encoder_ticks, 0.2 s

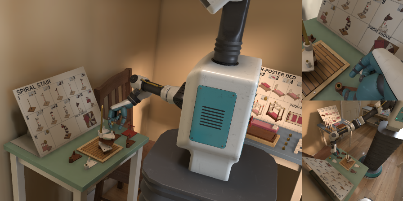R joints 25 41 53 81 -71 -36, 471 -457 63, -10 46 -88, 98 21 0, 14, tips 15 26 124, 15 67 126, 6 43 74, -10 40 66, -22 39 59. Torso joints 422. Base. Camera -84 852 872, 26 -87 -42, -94 -33 10
2333,2519,2649,2966,1241,1641,14,15,26,124,15,67,126,6,43,74,-10,40,66,-22,39,59,422,0,0,2048

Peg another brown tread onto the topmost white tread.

2303,2496,2668,2958,1273,1647,14,15,26,124,15,67,126,6,43,74,-10,40,66,-21,39,59,422,0,0,2048
